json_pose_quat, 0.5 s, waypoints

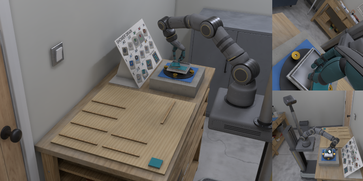R 439 -234 145, 12 -1 -99, -99 1 -12, 13, tips 13 26 105, 18 50 107, 3 52 106. Base. Camera 54 1493 947, 30 -81 -50, -94 -35 2
{"arm": {"position": [0.439, -0.234, 0.145], "rotation": [0.042, -0.704, 0.708, -0.046], "gripper": 0.013, "thumb": [0.013, 0.026, 0.105], "index": [0.018, 0.050, 0.107], "middle": [0.003, 0.052, 0.106]}, "base": [0.000, 0.000, 0.000]}

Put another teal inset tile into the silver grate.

{"arm": {"position": [0.437, -0.195, 0.149], "rotation": [-0.008, -0.828, 0.561, 0.005], "gripper": 0.059, "thumb": [0.013, 0.004, 0.105], "index": [0.018, 0.074, 0.106], "middle": [0.004, 0.076, 0.105]}}
